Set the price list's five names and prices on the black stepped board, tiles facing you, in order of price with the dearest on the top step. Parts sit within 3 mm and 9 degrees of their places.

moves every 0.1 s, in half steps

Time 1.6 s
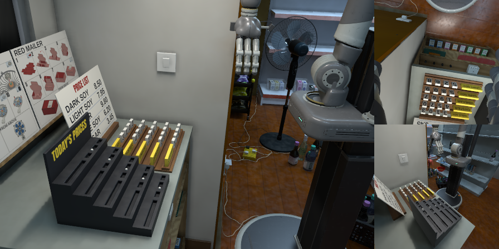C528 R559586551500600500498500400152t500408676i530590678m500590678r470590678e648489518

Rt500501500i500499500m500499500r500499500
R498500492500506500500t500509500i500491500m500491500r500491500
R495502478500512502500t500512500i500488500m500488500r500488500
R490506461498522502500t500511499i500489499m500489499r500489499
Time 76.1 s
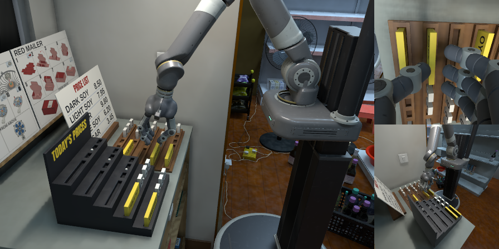C528 R476647505482598502403482515016t500479676i530519678m500519678r470519678e551506525

R511514593
R510514583
R508516569
R507518552
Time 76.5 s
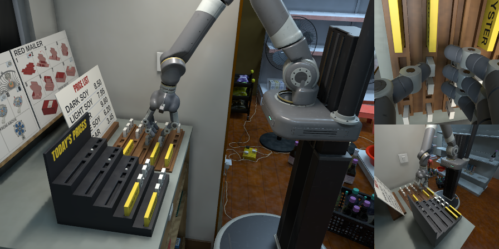C528 R478651524482598502403482515016t500479676i530519678m500519678r470519678e552506534

R505520528
R500520508
R500512500
hold
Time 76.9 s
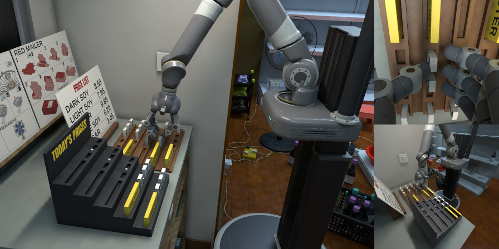C528 R479655527483598502403482515016t500479676i530519678m500519678r470519678e550508536

R500500500
hold
hold
hold
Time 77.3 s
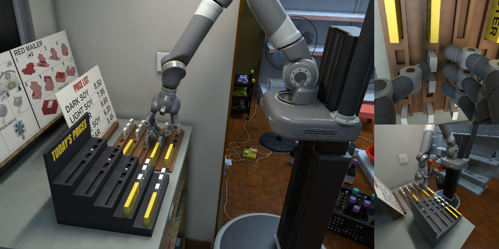C528 R479655527482598503403482515016t500479676i530519678m500519678r470519678e550508536

R502516500
R500532500500498498500
R500532500
R500522500
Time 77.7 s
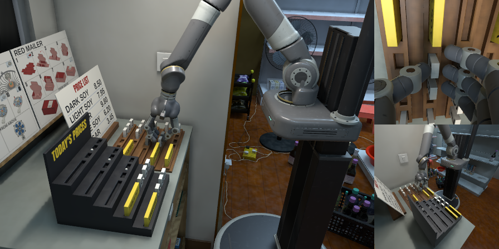C528 R479660527484599502402483514016t500479676i530519678m500519678r470519678e546511536

R502510500
hold
hold
R500500500t500504500i500496500m500496500r500496500
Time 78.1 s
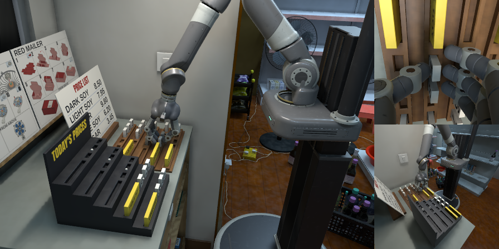C528 R479661527483599503402483514016t500479676i530519678m500519678r470519678e545511535

Rm500495500
Rt500504500i500496500r500496500
Rt500503500i500499500m500499500r500499500
Rt500502499m500499499
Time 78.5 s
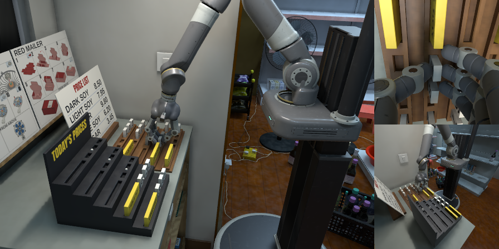C528 R479661527483599503402483514010t500483676i530515678m500516678r470515678e545511535

R500494500t500503499i500499500m500498499r500499500
R500486500m500497499
R500472500
R500462498
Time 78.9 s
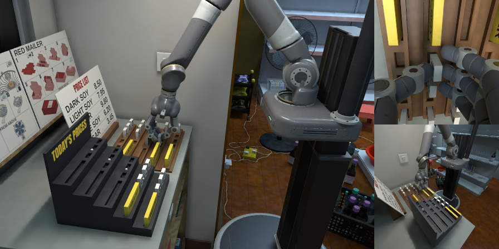C528 R479657527483599503403483514009t500483676i530514678m500516678r470514678e547509536

R495456484
R486454465502500500500
R479456447504500500500
R476458433504500500500
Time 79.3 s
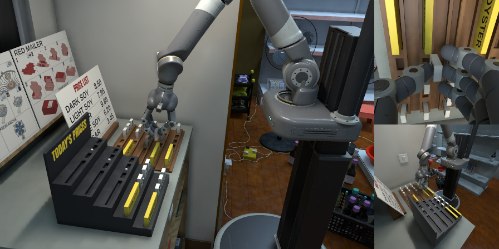C528 R476647518483598504403482514009t500483676i530514678m500516678r470514678e552506531

R472462422506500500500e498498462
R469464414506502500500
R467468406506502500500
R467474404506500500500
